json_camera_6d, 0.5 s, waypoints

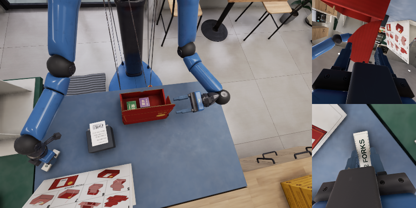R -524 274 713, -23 56 80, -91 -41 3, 30. L 106 8 730, -98 19 7, 17 97 -19, 56. Base. Camera 843, 11 -31 -94
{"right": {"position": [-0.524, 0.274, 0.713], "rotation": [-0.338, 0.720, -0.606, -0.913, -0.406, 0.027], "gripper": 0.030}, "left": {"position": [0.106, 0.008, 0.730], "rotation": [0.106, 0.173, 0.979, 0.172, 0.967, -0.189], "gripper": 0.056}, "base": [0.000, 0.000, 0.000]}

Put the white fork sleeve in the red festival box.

{"right": {"position": [-0.474, 0.194, 0.642], "rotation": [-0.290, 0.738, -0.610, -0.933, -0.361, 0.007], "gripper": 0.023}, "left": {"position": [0.106, 0.008, 0.730], "rotation": [0.106, 0.173, 0.979, 0.172, 0.967, -0.190], "gripper": 0.056}, "base": [0.000, 0.000, 0.000]}
